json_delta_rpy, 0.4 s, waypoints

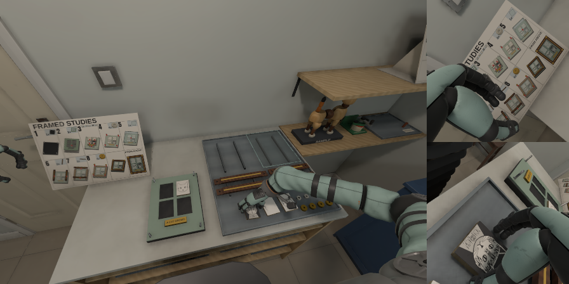R 337 -226 23, 0 -1 -100, 5 100 -1, 64, tips 13 1 104, 20 77 105, 5 78 105. L 440 447 312, 0 0 -100, -97 25 0, 30, tips 12 -18 104, 17 -61 105, 4 -61 105. Base. Head -12 42. Camera 83 -16 668, 71 -15 -69, -20 -98 0

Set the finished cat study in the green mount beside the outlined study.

{"right": {"position": {"x": -0.3, "y": -0.4, "z": -4.2}, "rotation": {"roll": 0.0, "pitch": -0.1, "yaw": 0.0}, "grip": 0.71, "thumb": {"thumb_x": 0.0, "thumb_y": 4.5, "thumb_z": 0.0}, "index": {"index_x": 0.0, "index_y": -3.0, "index_z": 0.0}, "middle": {"middle_x": 0.0, "middle_y": -4.0, "middle_z": 0.0}}, "left": {"position": {"x": -0.3, "y": -0.1, "z": 0.1}, "thumb": {"thumb_x": 0.0, "thumb_y": -0.1, "thumb_z": 0.0}, "index": {"index_x": 0.0, "index_y": 0.1, "index_z": 0.0}, "middle": {"middle_x": 0.0, "middle_y": 0.1, "middle_z": 0.0}}, "base": {"forward": 0.1, "left": -0.1, "turn_left": 0.0}}
